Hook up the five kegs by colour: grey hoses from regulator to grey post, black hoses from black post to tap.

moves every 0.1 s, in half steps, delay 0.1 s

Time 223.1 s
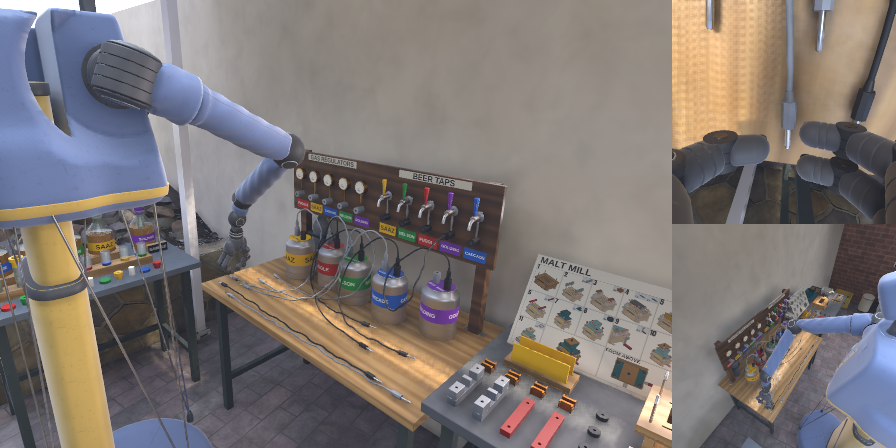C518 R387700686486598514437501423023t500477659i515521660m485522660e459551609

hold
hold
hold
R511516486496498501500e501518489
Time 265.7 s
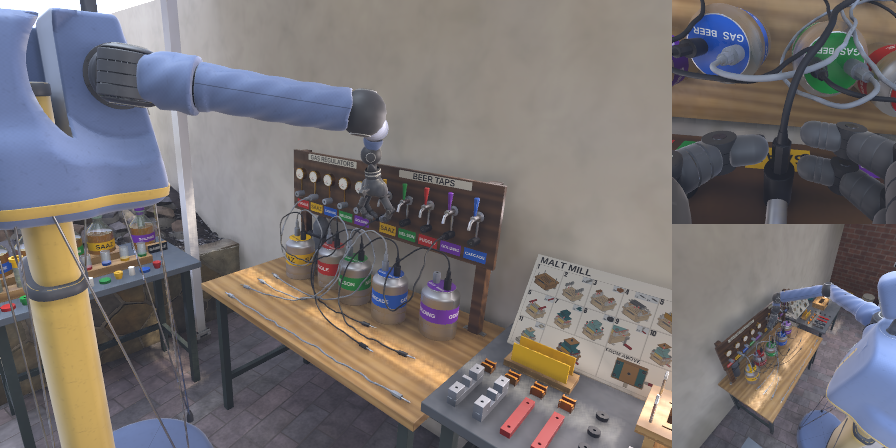C518 R542622639514598512428502569024t500476658i515522660m485522660e515513524

hold
hold
R475482480
R455466453500502500500
R448460426500508500500e508462429
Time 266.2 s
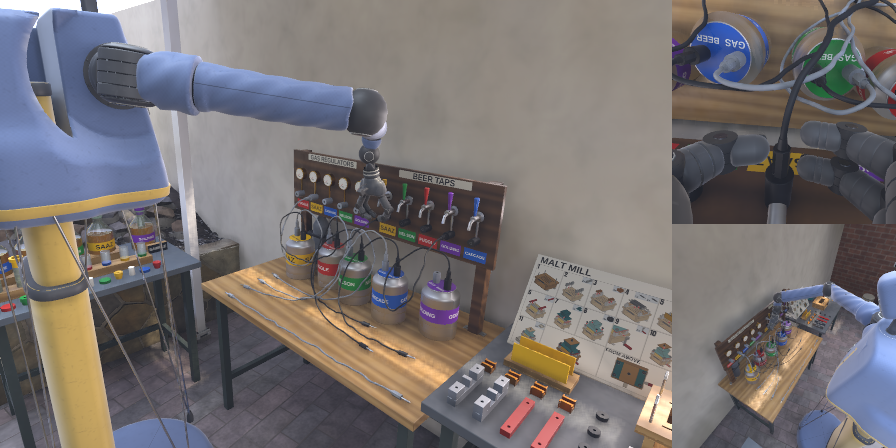C518 R539620636515598512428502570023t500477659i515522660m485522660e515513521

R452466404500516500500e507452412
R470478388501524502500e501472406
R487492381499532504500e496478405
R499502377499536502500e493476406
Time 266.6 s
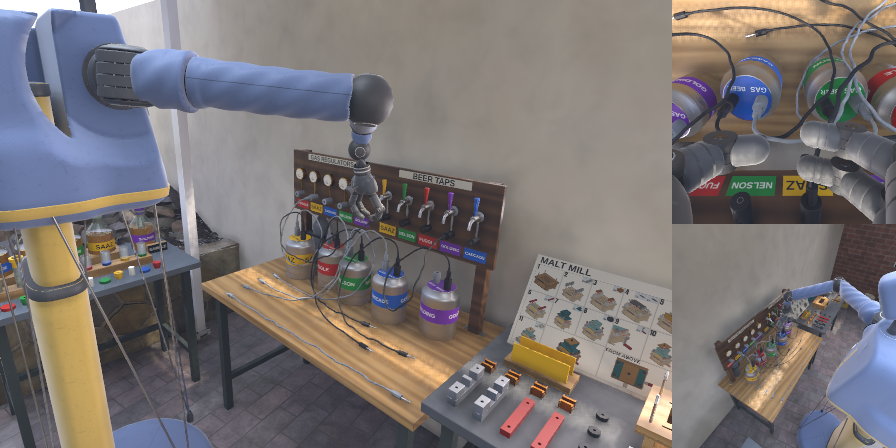C518 R531614614517598511439501579023t500477659i515522660m485522660e517505502

R502512380501536502500e487492402
R502526380501538502500e483504403
R503538384501538502500
R505548392501538502500
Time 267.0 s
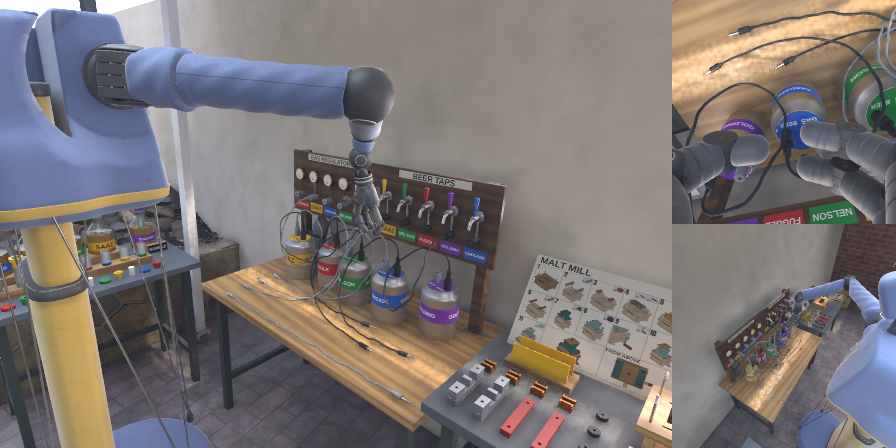C518 R532619587518598507464500593023t500477659i515522660m485522660e514502480

R508556395501538502500
R509564399500536500500
R511568405500536500500e478520440
R511572405500536500500
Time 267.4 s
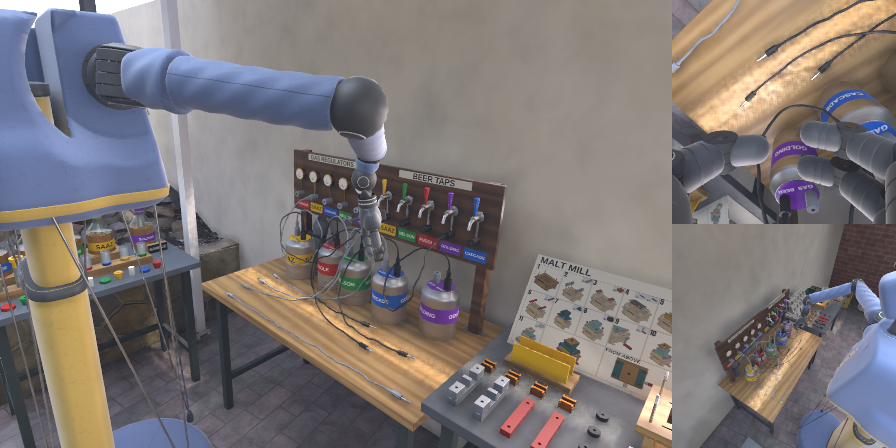C518 R535633564519598502492499600023t500477659i515522660m485522660e509508463

R509572405500536500500
R509572405502536499500
R512570407502534499500
R510572403502536499500
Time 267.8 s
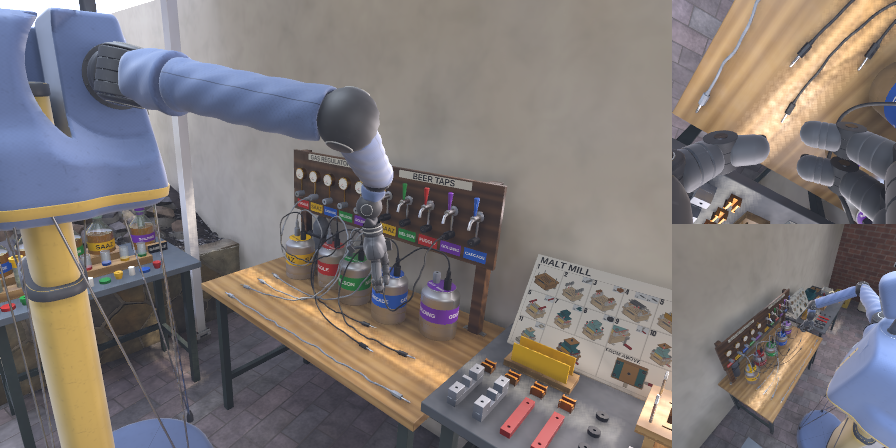C518 R538650542518598497520499598023t500477659i515522660m485522660e504513452

R511572405501536498500e478518463
R512572407501534498500e483512470
R509572405502536499500
R510572409502536499500
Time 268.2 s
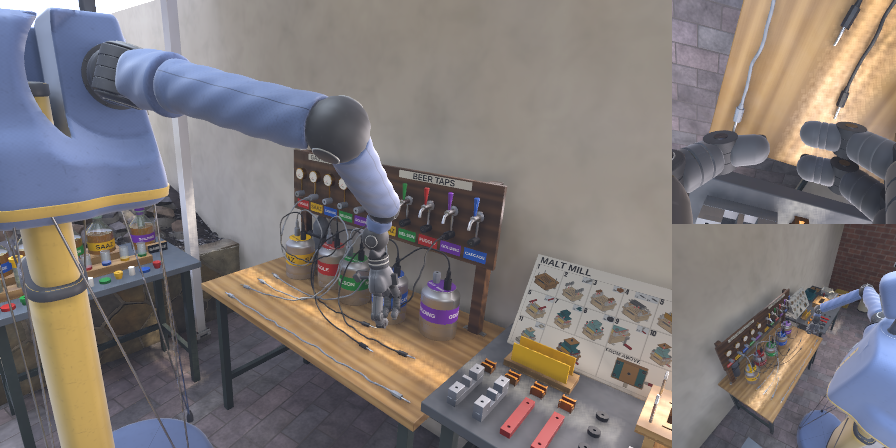C518 R541667521517598493546498589023t500477659i515522660m485522660e499516444

R509578412501532498500
R508586422501528498500
R506590438502524499500
R504578465
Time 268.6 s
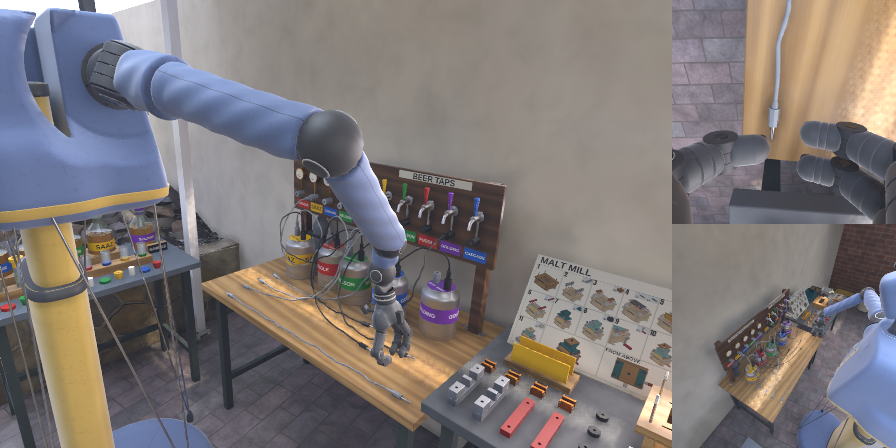C518 R544686503515598490566497575023t500477659i515522660m485522660e496523440

R499560490499504498500
R498532499
hold
hold
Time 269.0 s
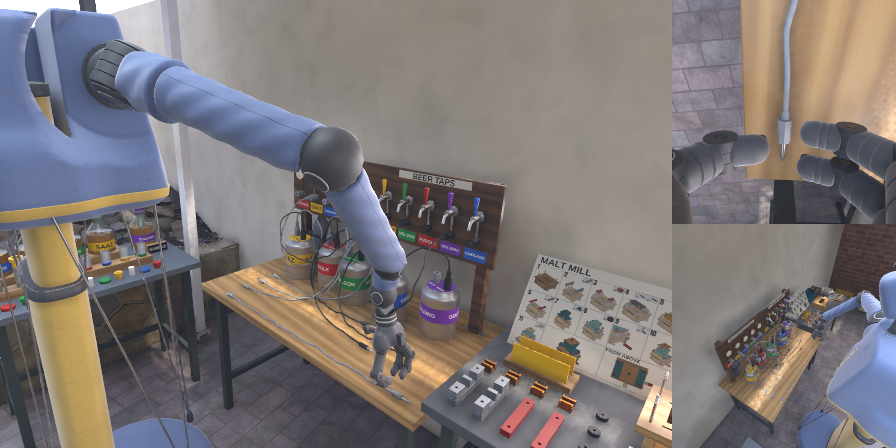C518 R544698500515598489569497572023t500477659i515522660m485522660e496530444

hold
hold
hold
R501498502
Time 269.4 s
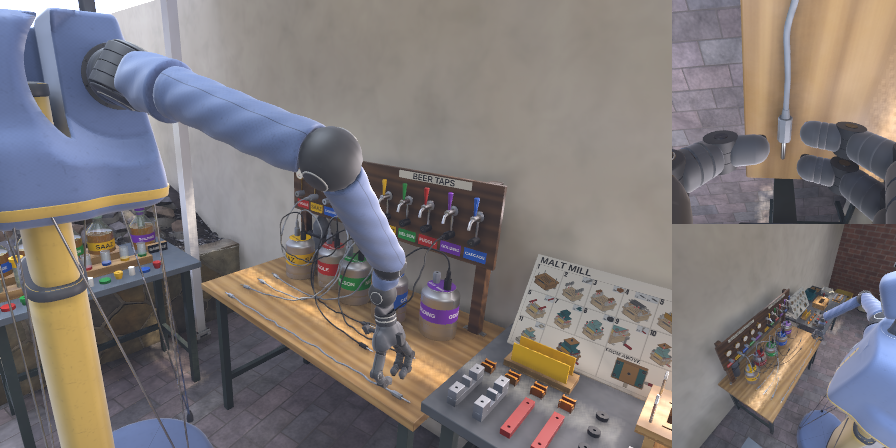C518 R544697499515598490569497572023t500477659i515522660m485522660e496530444

hold
hold
hold
R498522499
R499550498502498499500
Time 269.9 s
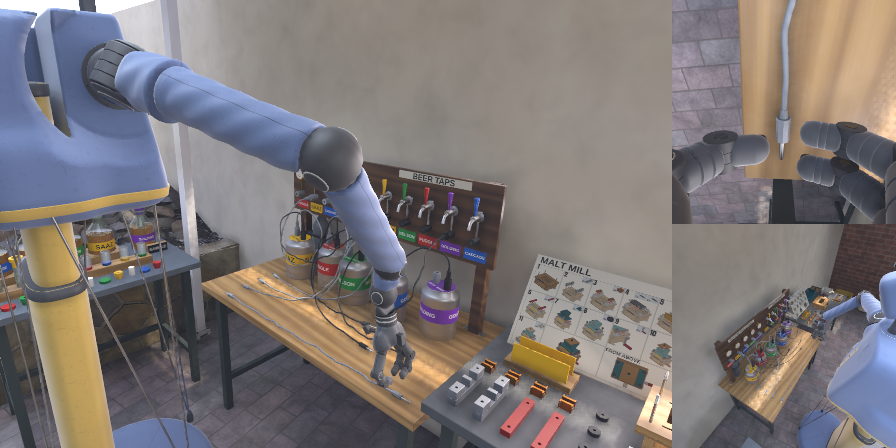C518 R544698500515598490569497572023t500477659i515522660m485522660e496530444

R498554499
R498544501
R498524499
hold
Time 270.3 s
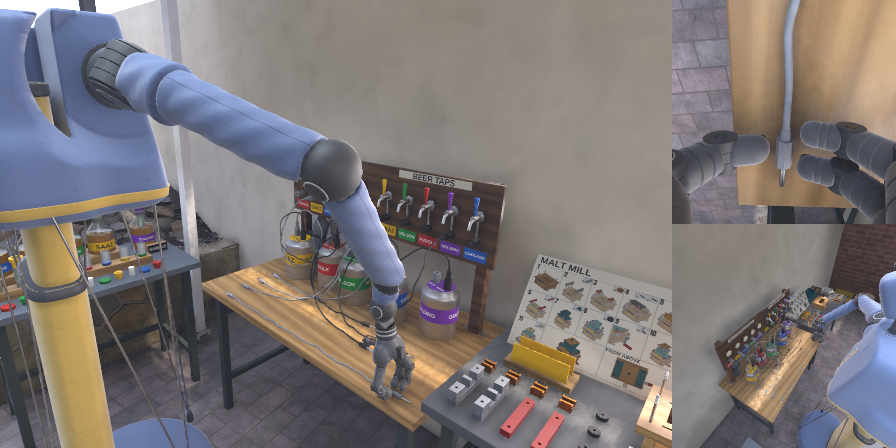C518 R545709499515598490569496573023t500477659i515522660m485522660e496537449

R498494499500500500500
R496496501
Rt500504500i500496500m500496500
Rt500505500i500495500m500495500
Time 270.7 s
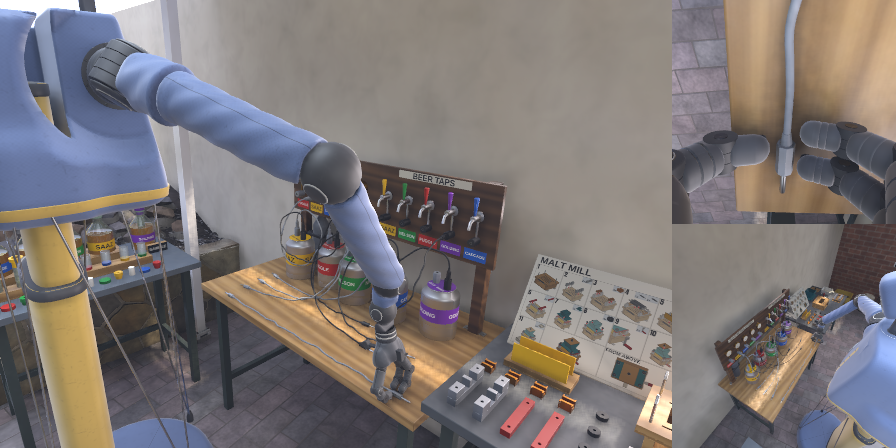C518 R545710499515598491569496573023t500477659i515522660m485522660e496538449

Ri500495500m500495500
Rt500504500i500495500m500495500
Rt500503500i500495500m500495500
Rt500503500i500495500m500495500
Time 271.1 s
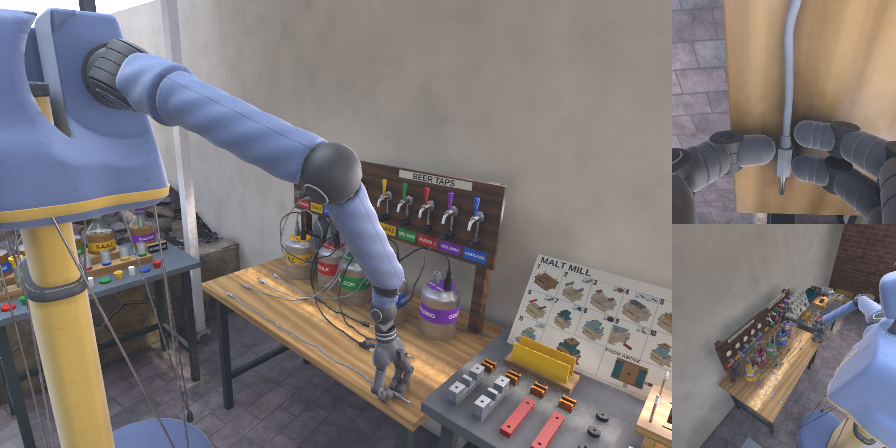C518 R545710499515598491568496573013t500482659i515517660m485517660e496538449

Rt500498500i500495500m500501500
Ri500495500m500501500
Ri500494500
Ri500494500
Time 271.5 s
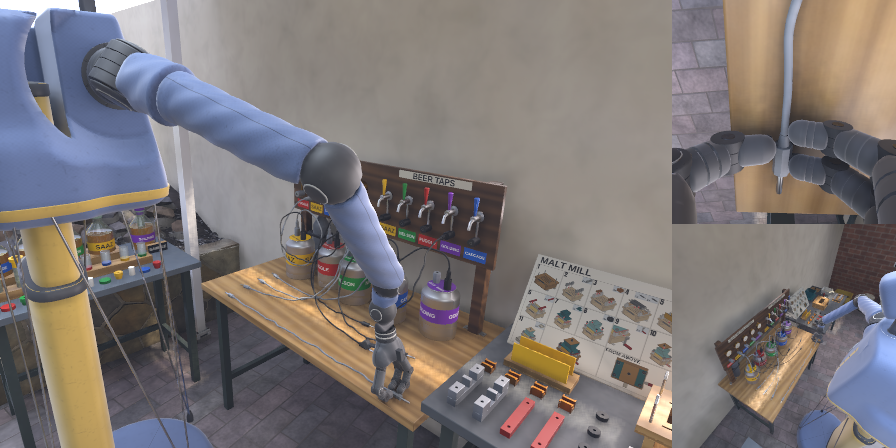C518 R544710499515598491568496573010t500481659i515512660m485515660e496538449

Ri500494500
Rt500506497i500497498m500496498
Rt500516492i500491493m500488494
Rt500523486i500484489m500482490
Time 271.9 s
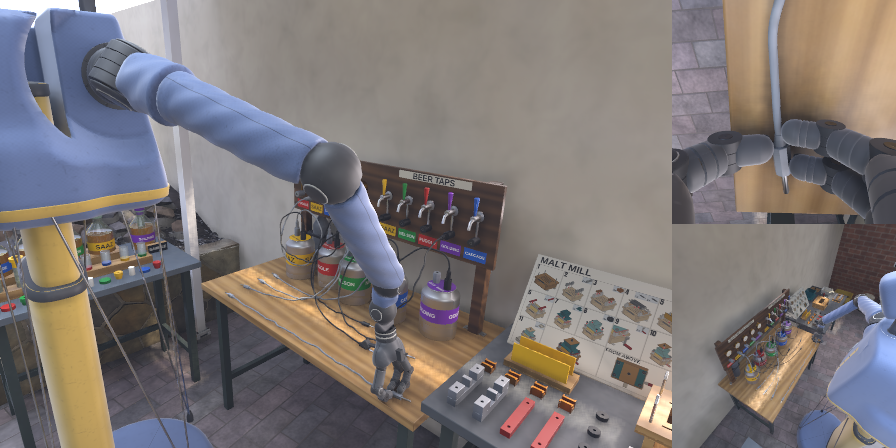C518 R545710500515598491569496573009t500480659i515507661m485516660e496538449

Rt500524485i500482487m500480488
R498498501i500481487
Ri500480487m500480488
Rt500523484
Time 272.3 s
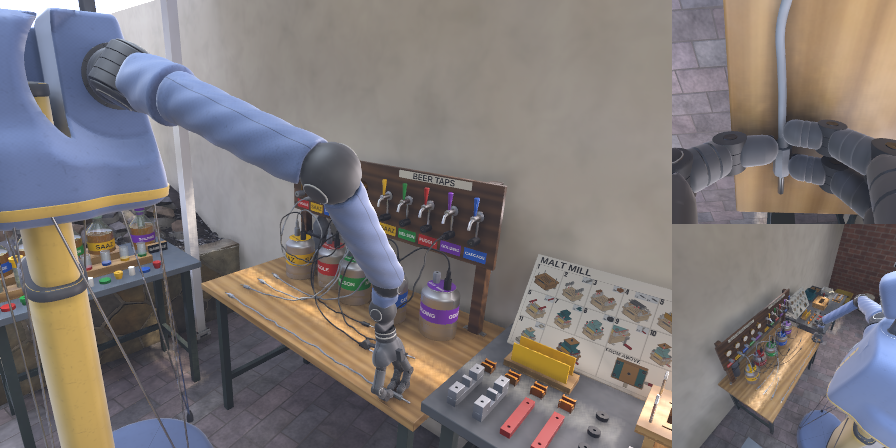C518 R545710499515598491569496573006t500484659i515508660m485515660e496538449

hold
hold
R498466501e502482493
R498430501501502502500e501458477
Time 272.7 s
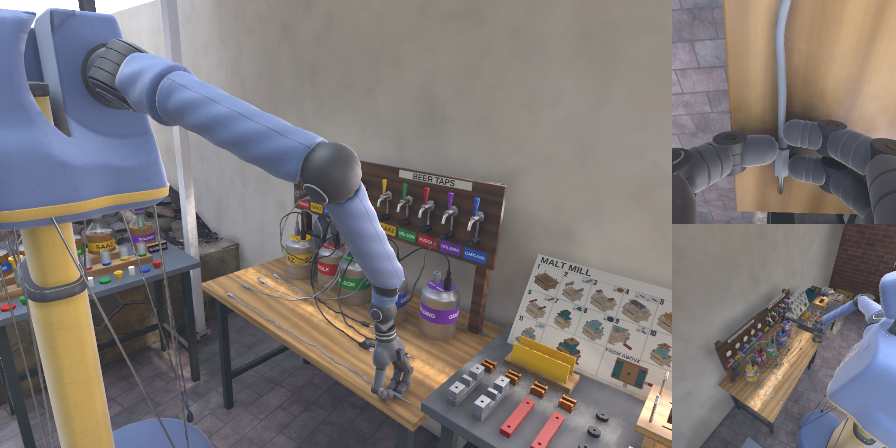C518 R544709499515598490568497573006t500484659i515508660m485514660e496538449

R500402506503506503500t500522485i500482488m500481489
R498390515508514506500t500524483i500480487m500479488
R500396527515528514500
R504408541523540520500
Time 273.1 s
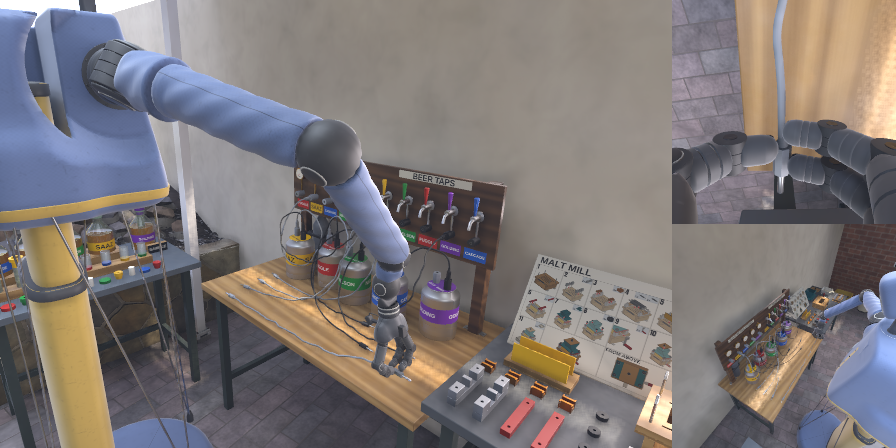C518 R544688502512599494574495567005t500484659i515508660m485514660e495527440

R504418547527544521500
R504422547529546519500e491472476
R503424545532546515500
R501424546533546513500
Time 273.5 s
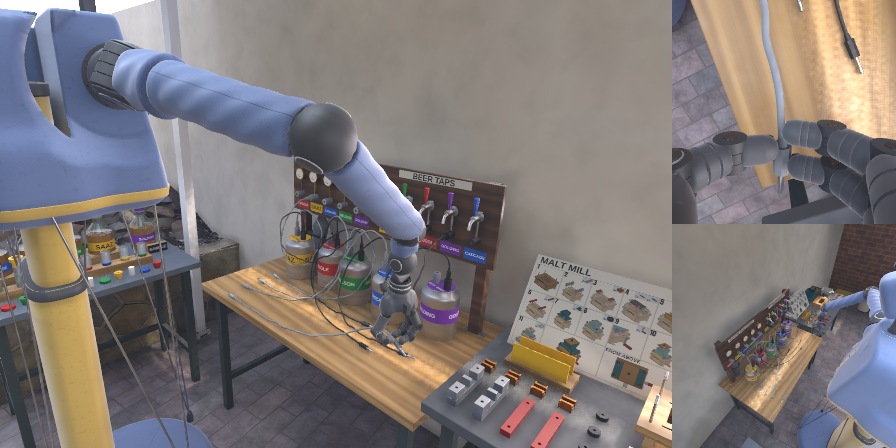C518 R545671512499599512593497537005t500484659i515508660m485514660e493519434

R501424544534546511500
R499422546536546508500
R499424546537546504500
R499424546537546499500
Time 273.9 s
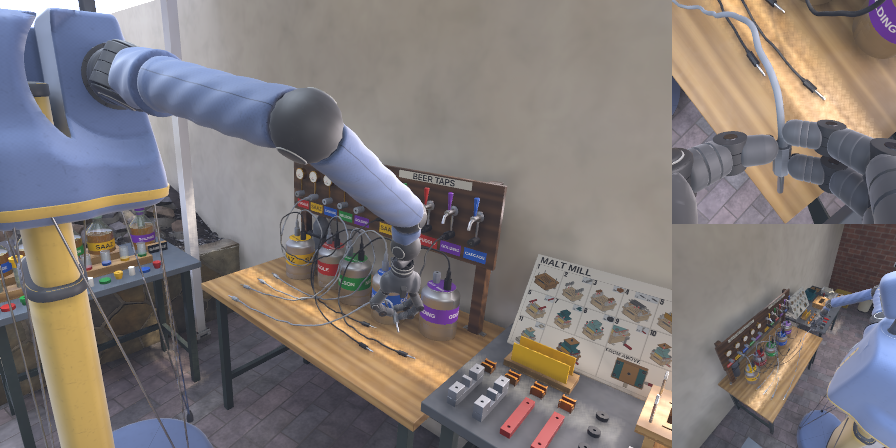C518 R546655522501593537600498503005t500484659i515508660m485514660e486513423

R499428546537544497500
R502430548538544493500
R507438550537546491500
R512446553536546487500
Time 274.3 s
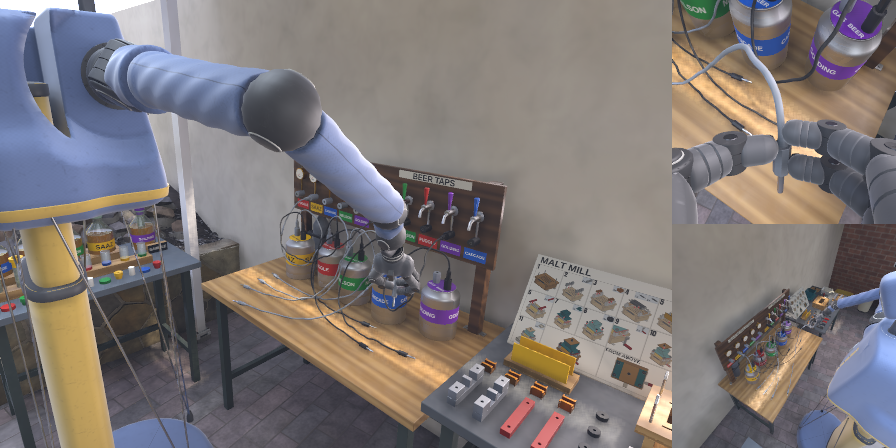C518 R547640533520581556595499469005t500484659i515508660m485514660e478507413

R519456557535544483500
R524464560534546481500
R529474562531546478500
R535482562528546475500e536560550
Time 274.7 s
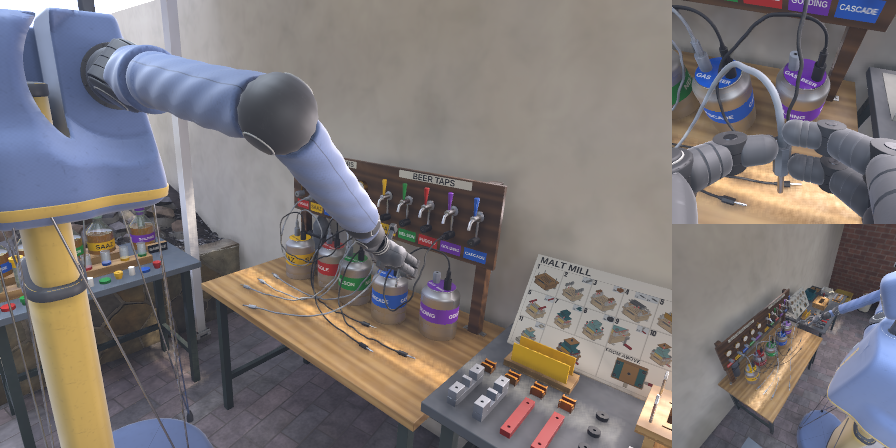C518 R553631546548562561579500438005t500484659i515508660m485514661e477508412

R543490566527546473500e546578570
R548496569525546472500
R547504567519542471500
R547504567515540473500
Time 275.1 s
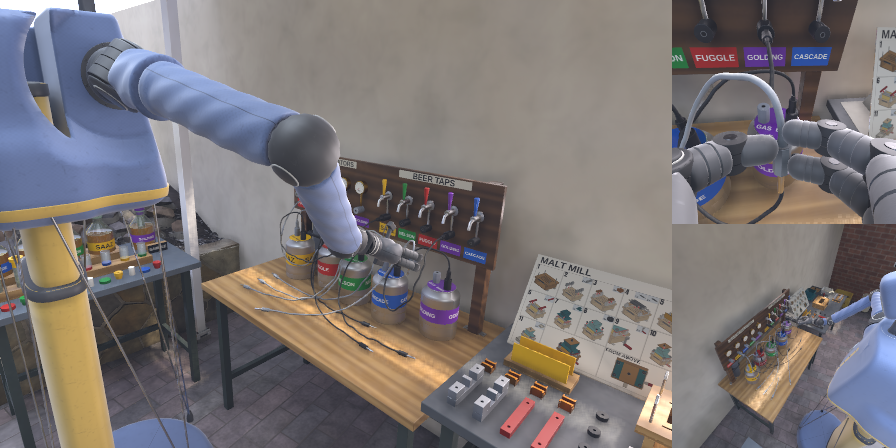C518 R564629560576541550555501416005t500484659i515508660m485514661e485523425

R552506568513536475500e533612617
R560510576510532478500e530604629
R568512582507526481500e525594630
R570514581504518486500e518572614
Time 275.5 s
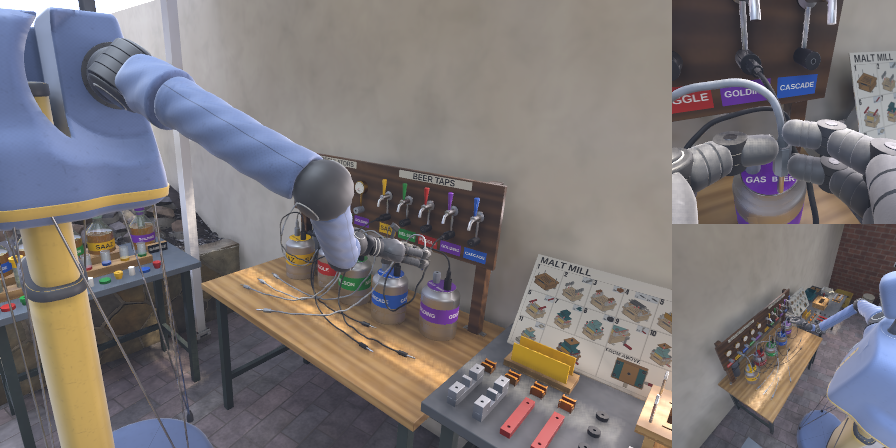C518 R578631575591524533534501406005t500484659i515508660m485514661e493546449

R566512574
R556506560e497550559
R538502543e485550534
R518498524
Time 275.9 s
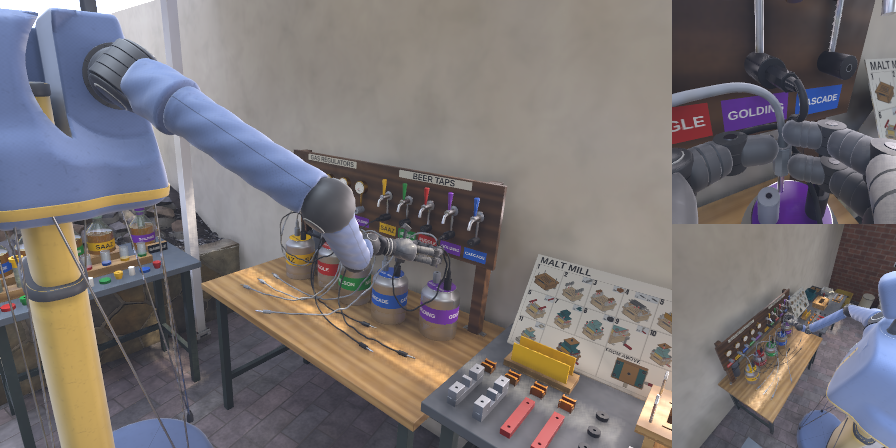C518 R591635589594519528528501404005t500484659i515508660m485514661e495559468

R507496508500500500500
R502496506
hold
hold
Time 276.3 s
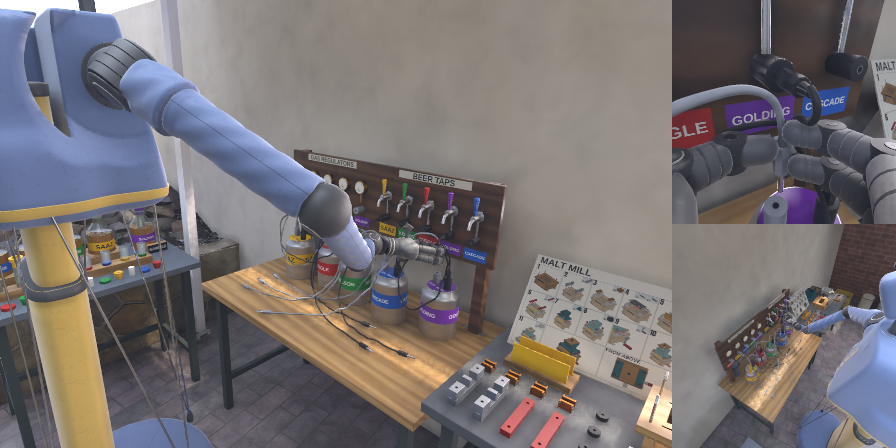C518 R593635591594519527528501404005t500484659i515508660m485514661e493563470

hold
hold
R499512504499500504500e490516501
R500528506498500509500e481530499
R499528504e481530499
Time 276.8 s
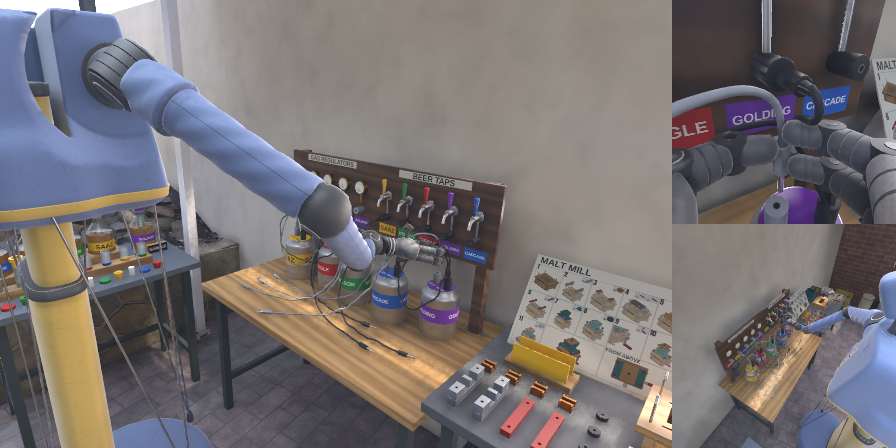C518 R593636591594520527528502404005t500484659i515508660m485514661e493564470

R499518502e485526500
R496510501t500522485i500482489m500481489e487522500
R496508501t500519488i500485491m500484491e488518502
R498502501e489512499
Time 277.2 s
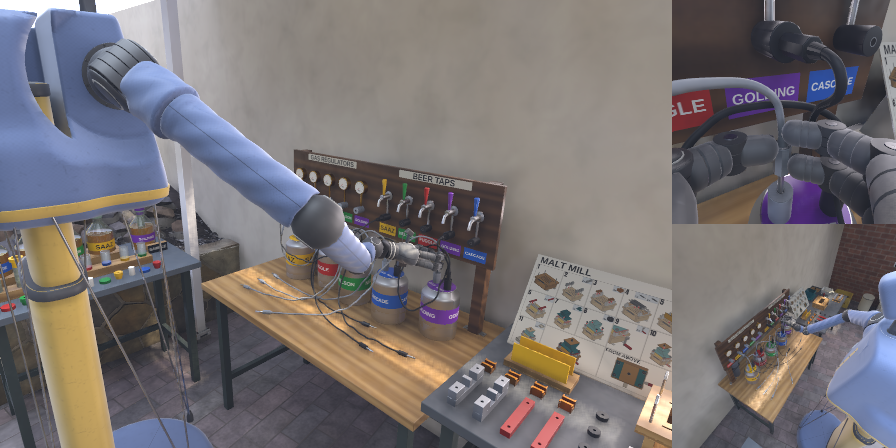C518 R593641592594522527528502404005t500484659i515508660m485514661e489570470

Re496506499
hold
hold
hold
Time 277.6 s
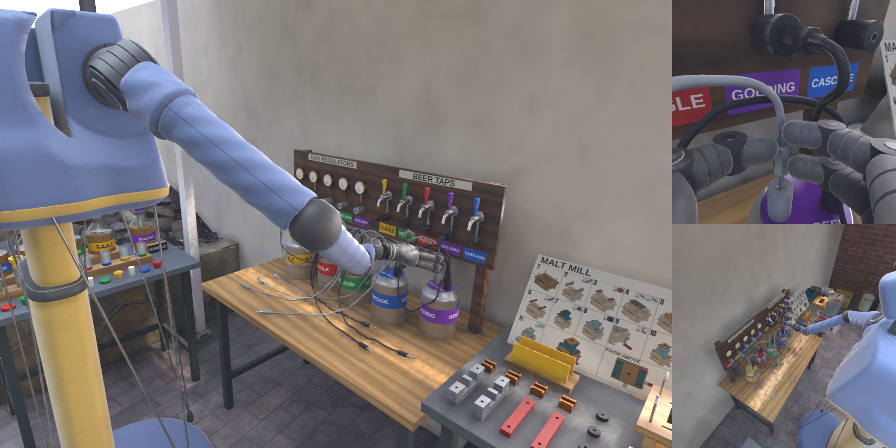C518 R593642592594522527528502404005t500484660i515508660m485514661e488572470

hold
R496496499
Rt500520487i500484490m500483490
Rt500522485i500482489m500481489
Rt500524483i500480488m500479488
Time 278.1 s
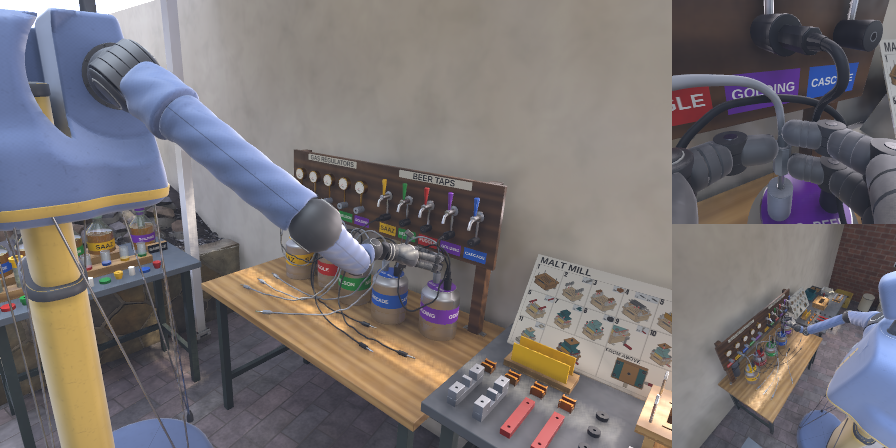C518 R593642592594522527528502404005t500484660i515507660m485514661e488571470

Rt500525482i500479487m500479487
Rm500478487
hold
R498502499
R496510499e490514501
R496516499e482524503
R498520499e483524505
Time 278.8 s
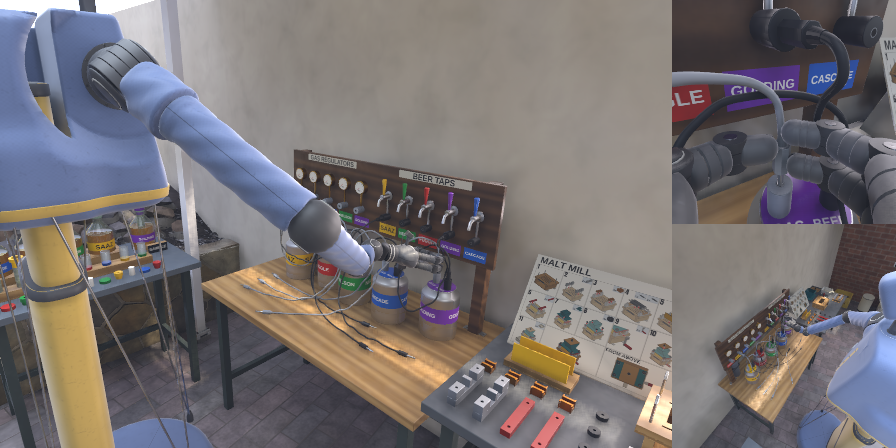C518 R593643592594522527528502404005t500483660i515507661m485513662e487573470

R496526499e486524508
R498524499
R496528499
R498528499
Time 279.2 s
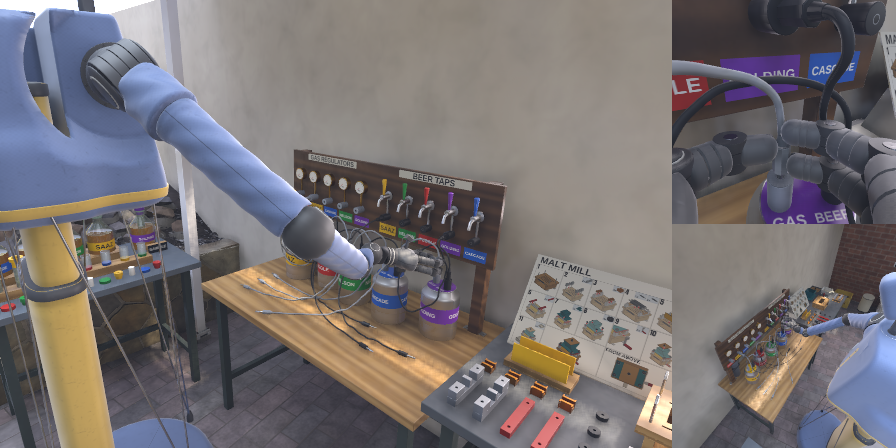C518 R593646592594522527527503404005t500483660i515507661m485513662e485577471

R498518499
hold
R498506499
R498502499
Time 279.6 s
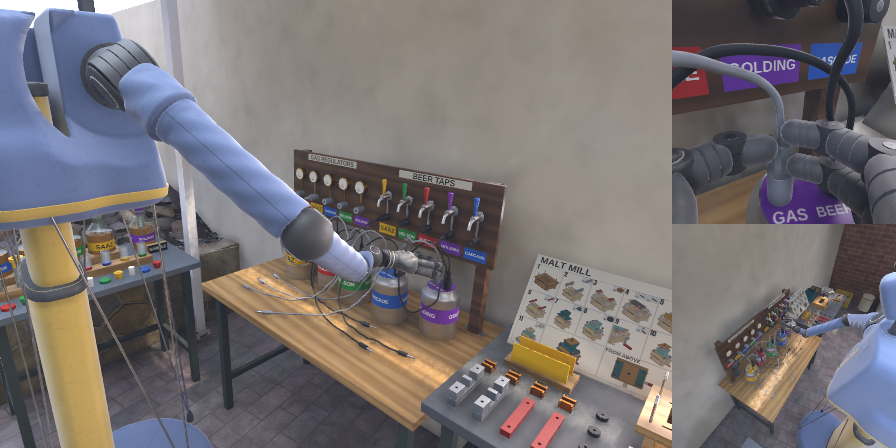C518 R593648592594522527528503404005t500483660i515507661m485513662e484578472

R498498499
hold
hold
R496496499
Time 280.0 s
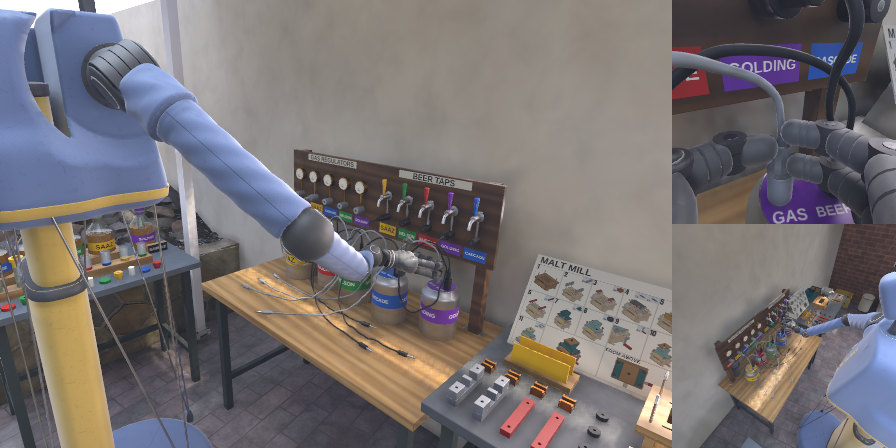C518 R593648592594522527528502404005t500483660i515507661m485513662e484578471

R496494499t500518487i500489491m500486490
R498492499t500504495i500504497m500499496
R498488499t500495498i500514499m500508498
R496478499500500500500t500493499i500515500m500509499
R495470497t500492501i500514501
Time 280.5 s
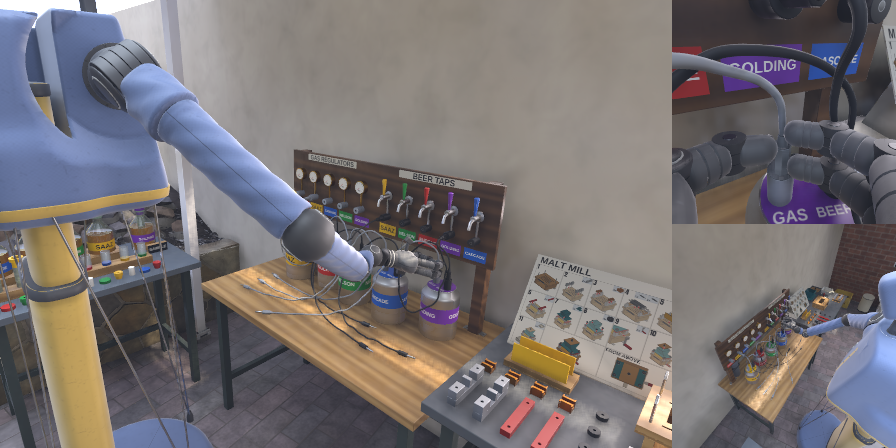C518 R593648592594523527528502404008t500483658i515511659m485514659e484578471

R498466499t500496501i500510501e508482491
R497468503t500499500i500506500m500501500
R499480502
Rt500501500i500501500
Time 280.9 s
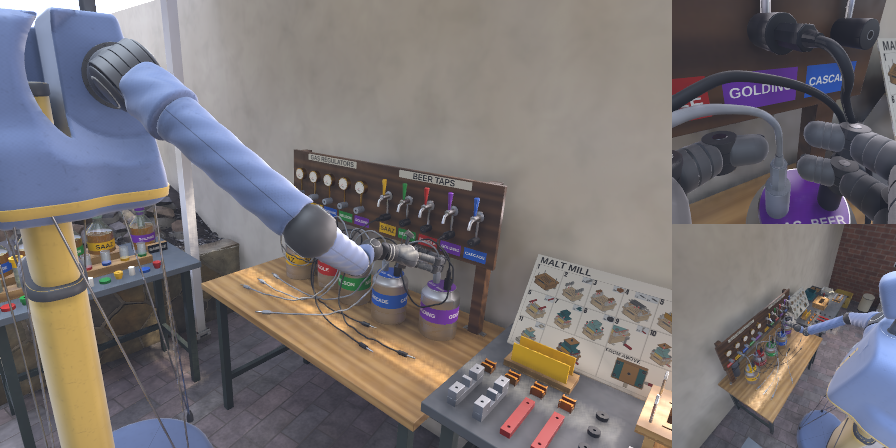C518 R593642591593523527528502404026t500476659i515526660m485522660e486574469

R496494501i500499500
R496494501t500503499i500499499m500498499
Rt500505498i500496499m500496499
Rt500508496i500494497m500494497
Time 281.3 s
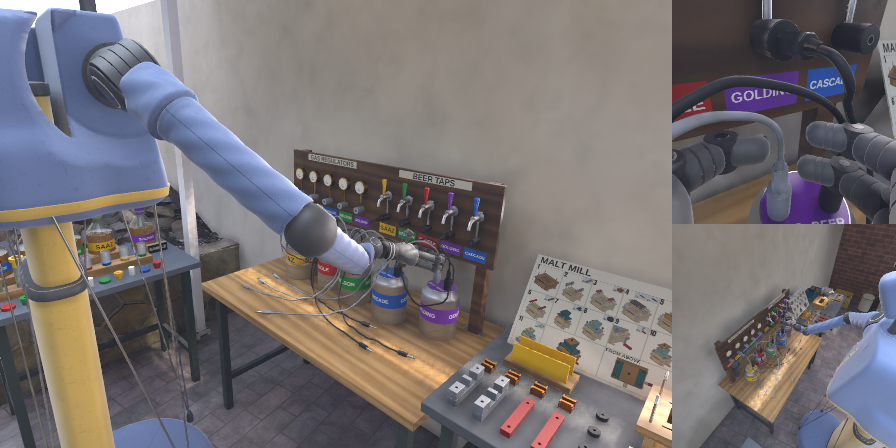C518 R593641592593523527528502404024t500478658i515526660m485521660e486574469

R478494496t500507497i500493498m500494498
R446494487
R418494479500498500500t500501500i500498500m500499500e489494464
R400492474499496502500t500499502i500500501m500500501e490486453
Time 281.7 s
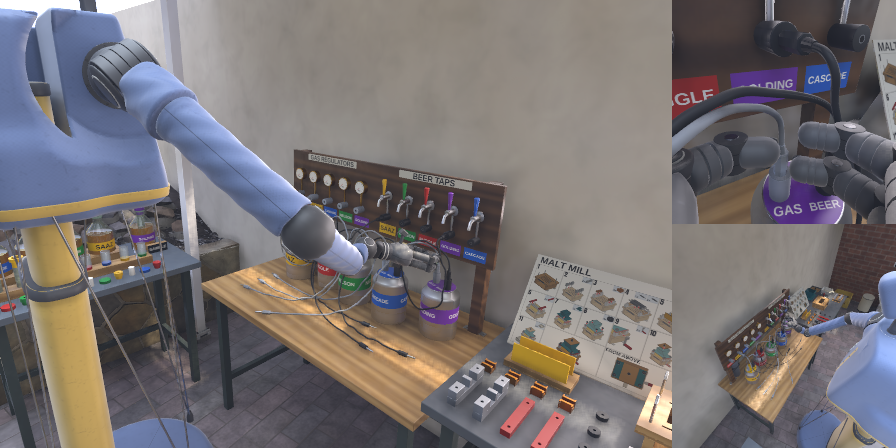C518 R585641590593523528528502404010t500486655i515520658m485515658e484574466

R400492467496484507500t500490504i500502502m500506502e480476420
R412494466494468516500t500488504i500502502m500506502e469456384
R449492478495474512500t500488503e478462415
R483494491t500492502
